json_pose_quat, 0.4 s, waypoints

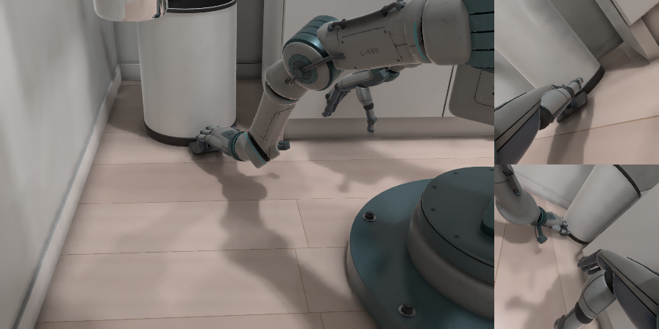R 392 -185 133, 0 0 -100, 99 -11 0, 93, tips 15 -10 122, 21 103 119, 4 105 123, -13 105 119, -28 101 98. L 659 -70 -1, 42 -19 -89, -81 37 -46, 0, tips 65 -96 79, 23 -89 109, 5 -97 116, -13 -86 111, -33 -77 96. Camera -20 877 660, 47 -73 -50, -84 -55 2
{"right": {"position": [0.392, -0.185, 0.133], "rotation": [0.001, 0.746, 0.666, 0.001], "gripper": 0.093, "thumb": [0.015, -0.010, 0.122], "index": [0.021, 0.103, 0.119], "middle": [0.004, 0.105, 0.123], "ring": [-0.013, 0.105, 0.119], "little": [-0.028, 0.101, 0.098]}, "left": {"position": [0.659, -0.070, -0.001], "rotation": [0.129, -0.526, 0.817, -0.197], "gripper": 0.000, "thumb": [0.065, -0.096, 0.079], "index": [0.023, -0.089, 0.109], "middle": [0.005, -0.097, 0.116], "ring": [-0.013, -0.086, 0.111], "little": [-0.033, -0.077, 0.096]}}

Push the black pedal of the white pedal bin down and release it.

{"right": {"position": [0.392, -0.185, 0.132], "rotation": [0.000, 0.746, 0.666, 0.000]}, "left": {"position": [0.655, -0.069, -0.006], "rotation": [0.115, -0.527, 0.822, -0.181], "index": [0.023, -0.089, 0.110], "middle": [0.005, -0.085, 0.118], "ring": [-0.014, -0.087, 0.111]}}
